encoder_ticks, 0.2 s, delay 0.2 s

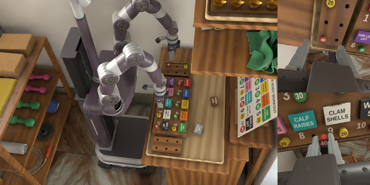R joints -25 9 36 118 -2 17 27, 308 -73 862, -1 -2 -100, 1 -100 1, 20. L joints 16 5 30 117 1 30 -16, 340 267 918, -1 -1 -100, 0 -100 1, 60. Torso joints 669. Base. Camera 514 -1093 2443, -18 56 -81, 98 17 -10
1759,2155,2461,3385,2024,2245,2357,20,2227,2100,2388,3375,2056,2384,1861,60,669,0,0,2048

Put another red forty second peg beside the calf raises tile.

1690,2194,2477,3357,2043,2216,2407,0,2227,2099,2388,3375,2057,2384,1859,60,669,0,0,2048
